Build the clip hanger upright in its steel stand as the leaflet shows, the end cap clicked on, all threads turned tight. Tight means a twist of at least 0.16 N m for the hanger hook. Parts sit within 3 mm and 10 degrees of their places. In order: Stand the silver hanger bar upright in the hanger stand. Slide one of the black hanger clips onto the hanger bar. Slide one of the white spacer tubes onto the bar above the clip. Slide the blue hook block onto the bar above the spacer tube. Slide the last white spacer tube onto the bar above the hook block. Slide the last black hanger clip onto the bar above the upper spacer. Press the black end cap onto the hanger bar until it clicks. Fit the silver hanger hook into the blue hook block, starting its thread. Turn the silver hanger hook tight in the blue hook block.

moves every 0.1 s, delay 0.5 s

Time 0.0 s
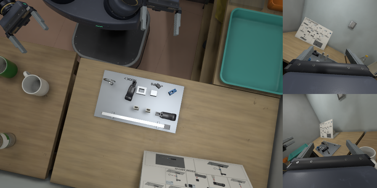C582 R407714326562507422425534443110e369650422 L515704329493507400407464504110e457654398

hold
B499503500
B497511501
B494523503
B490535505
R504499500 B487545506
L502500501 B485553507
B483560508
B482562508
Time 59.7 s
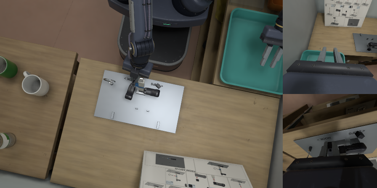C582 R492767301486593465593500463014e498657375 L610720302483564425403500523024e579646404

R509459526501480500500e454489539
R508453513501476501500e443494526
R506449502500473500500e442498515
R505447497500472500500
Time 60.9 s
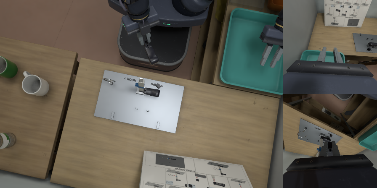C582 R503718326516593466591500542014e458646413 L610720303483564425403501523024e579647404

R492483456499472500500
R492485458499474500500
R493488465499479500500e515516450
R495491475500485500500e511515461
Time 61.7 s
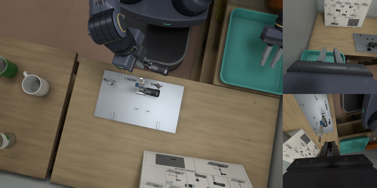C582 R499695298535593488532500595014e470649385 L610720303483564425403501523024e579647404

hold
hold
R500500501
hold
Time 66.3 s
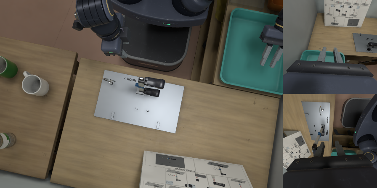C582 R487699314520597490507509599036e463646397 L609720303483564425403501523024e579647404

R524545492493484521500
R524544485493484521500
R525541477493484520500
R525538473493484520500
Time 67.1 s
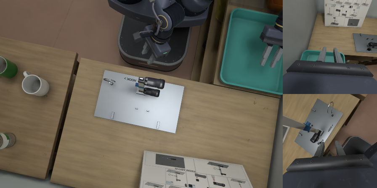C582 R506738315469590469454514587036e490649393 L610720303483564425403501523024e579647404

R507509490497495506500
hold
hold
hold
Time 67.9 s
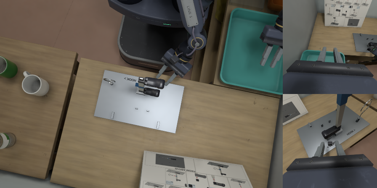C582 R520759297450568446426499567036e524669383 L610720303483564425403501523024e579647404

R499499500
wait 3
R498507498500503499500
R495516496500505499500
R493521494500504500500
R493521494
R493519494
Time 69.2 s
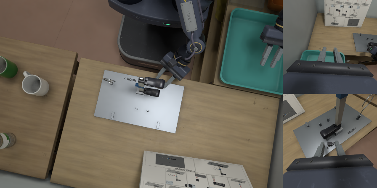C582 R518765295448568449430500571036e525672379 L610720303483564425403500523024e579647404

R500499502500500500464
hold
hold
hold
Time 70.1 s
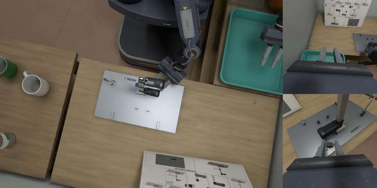C582 R516772293448568449430500571025e528677376 L610720303483564425403500523024e579647404

R498473502500499500500
R493460506500496500500
R487455511500492500500
R484451514500490500500e467462530
R483451516500489500500e462464532
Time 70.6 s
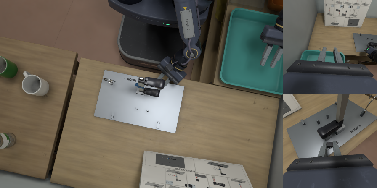C582 R516772293448568449430500571019e528677376 L610720303483564425403500523024e579647404

R483452516500488500500e456467532
R482452516500488500500
R483451513500489500500
R486450509500488500500
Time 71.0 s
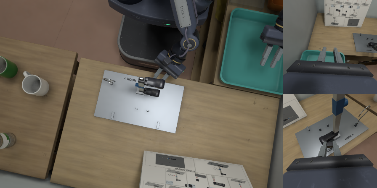C582 R513755296453568445424500565019e519666382 L610720302483564425403500523024e579647404

R489448502500488500500
R491447495499487500500
R495450487499488500500
R498453482500489500500
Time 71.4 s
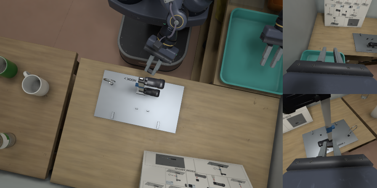C582 R506734303463569437414500551019e501651396 L610720303483564425403500523024e579647404

R501462482500491501500
R501473486499493500500
R501485492499496500500
hold
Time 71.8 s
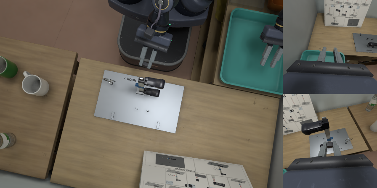C582 R502713302475568431406501534019e478645404 L610720303483564425403500523024e579647404

hold
hold
hold
hold
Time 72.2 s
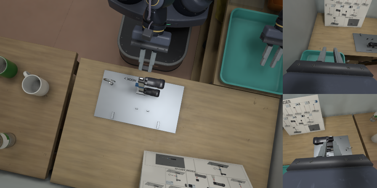C582 R502700296483569429403500524019e471645403 L610720303483564425403500523024e579647404

hold
R499500501
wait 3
R496493494
R493487487e504500495
R491490483e506501493
R492497485
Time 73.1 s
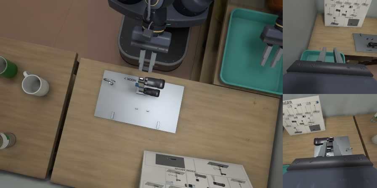C582 R502699295484568429403500522019e471645403 L610720303483564425403501523024e579647404

R495502491
R498504498
R499506501
R499506501
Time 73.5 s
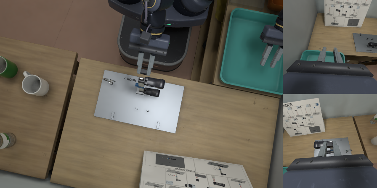C582 R500695292484568429403500522019e471645401 L610720303483564425403501523024e579647404

R499506501
R499505501
hold
R500501501
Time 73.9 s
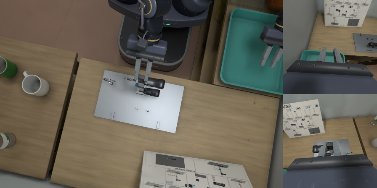C582 R499697288484568429403500522019e473646399 L610720303483564425403501523024e579647404

hold
hold
R499502501
R499504501
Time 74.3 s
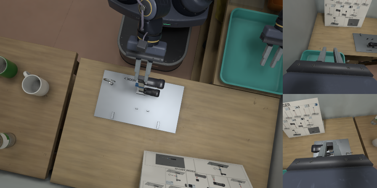C582 R499699288484568429403500522019e473646399 L610720303483564425403501523024e579647404

R499506501
R500506501
R499507502
R499509501
R499509501
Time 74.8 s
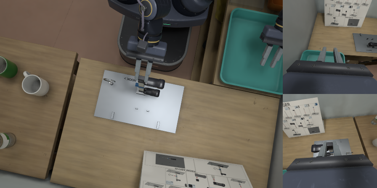C582 R499700288484568429403500522019e473646399 L610720303483564425403500523024e579647404

hold
R498506500
R498502500
R498499500
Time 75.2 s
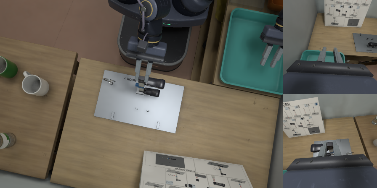C582 R499701288484567428402500522019e474646399 L610720303483564425403501523024e579647404

R499496500
R499495501
hold
hold
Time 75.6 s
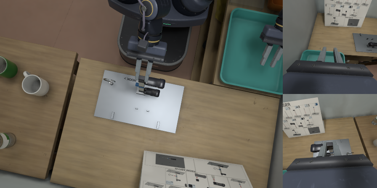C582 R499701288484567428402500522019e474646399 L610720303483564425403500523024e579647404

R500499501
hold
hold
hold
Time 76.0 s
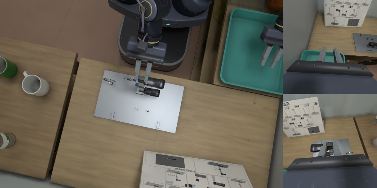C582 R499700288484568429403500522019e473646399 L610720303483564425403500523024e579647404

R499501501
R499503501500500500513
hold
hold
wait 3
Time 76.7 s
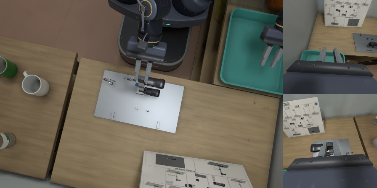C582 R499700288484568429403500522019e473646399 L610720303483564425403501523024e579647404

hold
hold
R502491510
R501483519500501499508
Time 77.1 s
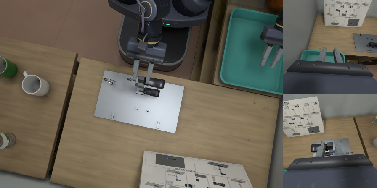C582 R499701288484568429403500522032e474646398 L610720303483564425403500523024e579647404

R492481524502506496500
R480486523504512493500
R469495518506519490500
R463506512508523489500
R464519506509525488500
R471529502509525487500e511500488
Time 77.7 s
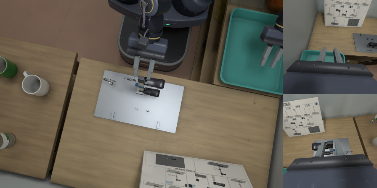C582 R499697292484568429403500523032e471645401 L610720302483564425403500523024e579647404

R476535499509525487500
R478538498509525487500
R479540497508526487500
R480539497508525488500
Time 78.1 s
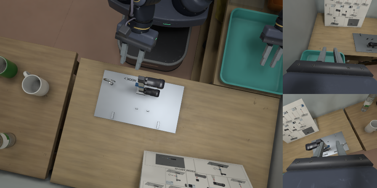C582 R488695299477576440412510546040e466645404 L610720303483564425403500523024e579647404

R481539498508525487500
R482539498508524487500
R485539499508524487500
R488541500509525487500e505512468
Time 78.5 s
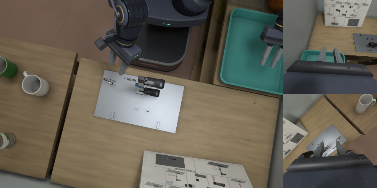C582 R478707299474586457434517573040e471646397 L610720303483564425403501523024e579647404

R492540501508524487500e504513469
R496538501507523488500
R498531502506519491500
R500523502504513493500
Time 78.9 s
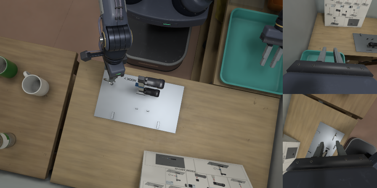C582 R469726298480596478472515595040e474649385 L610720303483564425403501523024e579647404

R501512502502507496500
hold
hold
hold
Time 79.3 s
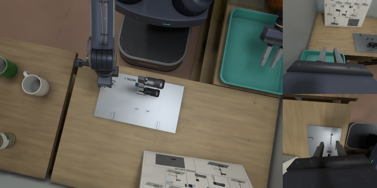C582 R466743297494600495510505599040e475654372 L610720302483564425403501523024e579646404

R500508501
R500518501
R500523501
R499523501
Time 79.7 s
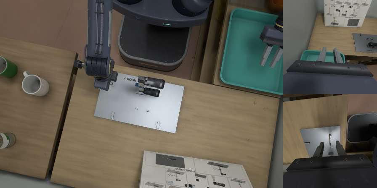C582 R466750298500600500522500597040e474656368 L610720303483564425403501523024e579646404

R500521501
R500519501
R500511501
hold
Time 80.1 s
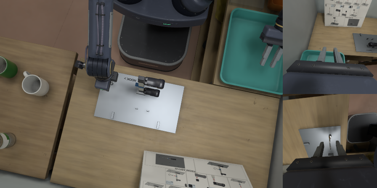C582 R466753298500600500522500598040e474657366 L610720303483564425403501523024e579647404

hold
R500499501500500500460
hold
hold
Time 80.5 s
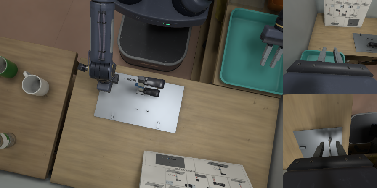C582 R466763298500600500522500598040e474660362 L610720303483564425403501523024e579646404

R499499501
hold
hold
hold
hold
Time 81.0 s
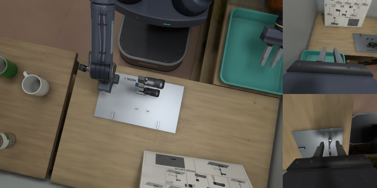C582 R466764298500600500522500598032e475660362 L610720303483564425403501523024e579647404

R499487501
R500476501499500498500e499493511
R503472500498500491500
R506476499497500484500
R507482498495500476500
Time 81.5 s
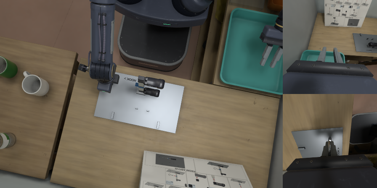C582 R466764298500600500522500598003e474660362 L610720303483564425403501523024e579647404

R508488498494500472500
R509489498493500470500
R509489498493500470500
R509489499494500470500
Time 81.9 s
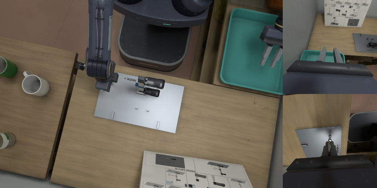C582 R466757298502600499522501598003e473658366 L610720303483564425403500523024e579647404

R508488498494500470500e471512495
R508487498494500470500
R508487498493500470500
R506487499493500470500
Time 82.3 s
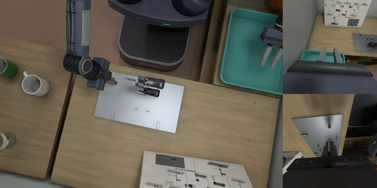C582 R470750296541591490522500598003e457658369 L609720303483564425403500523024e579647404

R506486499494500469500
R505485499494500470500
R504486499494500472500
R503488500495500477500e485522488
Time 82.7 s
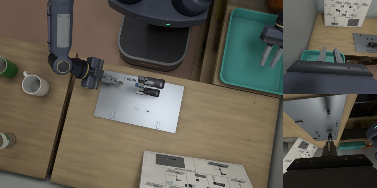C582 R474745295574565483522500598003e444662368 L610720303483564425403501523024e579647404

R502492500496500483500e491517490
R501495501498500491500
hold
hold
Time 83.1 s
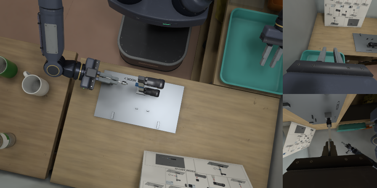C582 R476740294594526479522500598003e433671363 L609720303483564425403501523024e579647404

hold
hold
hold
R501499501
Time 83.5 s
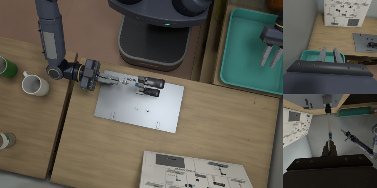C582 R477736294597500478522500597003e428679360 L609720303483564425403501523024e579647404

hold
R501499501
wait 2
R505499500
R510499500
R512498499
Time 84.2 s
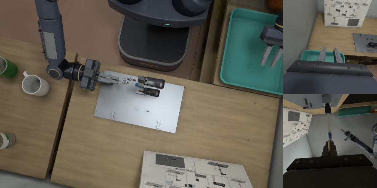C582 R477736294597500478522500597003e428679360 L609720303483564425403501523024e579647404

R511498499
R509499500
R507499500
R506499500
R507499499
